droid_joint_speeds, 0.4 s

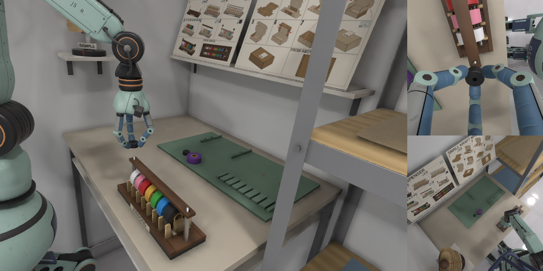R joints 25 -15 132 6 53 -166, 248 -116 156, 1 -1 -100, -74 68 -1, 22, tips 0 -19 146, 16 9 146, -16 9 146. Torso joints 163. Base. Camera -11 -727 450, 60 71 -37, 78 -62 8

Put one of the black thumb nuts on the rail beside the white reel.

[-0.01, 0.08, 0.07, 0.01, -0.14, -0.01, 0.95, 0.000, -0.003, 0.000, 0.000, 0.000, 0.000, 0.000, 0.000, 0.000, 0.000, 0.000, 0.000, 0.000]
